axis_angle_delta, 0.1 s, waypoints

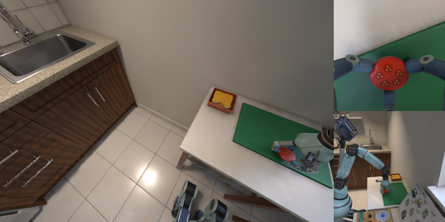R 413 -120 34, -1 0 -100, 80 60 -1, 52, tips 0 -34 134, 29 17 134, -30 18 134. Base. Camera 66 246 514, 49 29 -82, 50 -86 0

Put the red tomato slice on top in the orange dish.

position: 0.0 0.0 0.2; rotation: -0.52 -0.76 -0.40 0.8; gripper: 3.7; thumb: 0.0 0.2 0.0; index: -0.1 -0.2 0.0; middle: 0.2 -0.1 -0.1
base: 0.0 0.0 0.0
